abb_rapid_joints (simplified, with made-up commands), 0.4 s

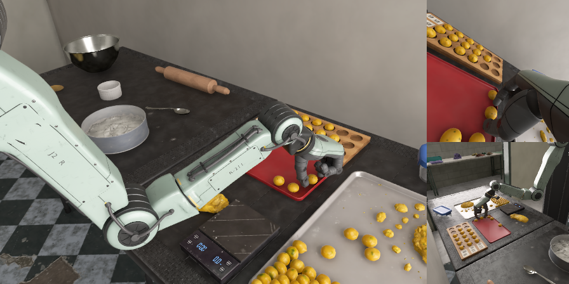R joints 38 14 101 6 -74 -8, 572 -336 26, 6 -4 -100, 87 -49 7, 19, tips 27 29 149, 27 83 150, 8 52 90, -13 48 80. Torso joints 538. Base. Camera -129 -488 614, 70 44 -56, 49 -87 -7
MoveAbsJ [38.1,14.0,101.0,5.7,-74.3,-8.2], v10, fine, tool0;
g_MoveTo 19.4;
Set_thumb [27.1,29.3,149.3];
Set_index [27.4,83.1,150.0];
Set_middle [7.8,52.3,89.9];
Set_ring [-13.4,48.0,79.7];
Set_torso [537.7];
Set_base [0.0,0.0,0.0];

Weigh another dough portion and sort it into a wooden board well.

MoveAbsJ [38.1,13.9,101.0,5.7,-74.0,-8.1], v10, fine, tool0;
g_MoveTo 8.5;
Set_thumb [28.2,40.3,149.3];
Set_index [27.4,74.1,150.0];
Set_middle [7.7,52.7,89.8];
Set_ring [-13.5,48.0,79.8];
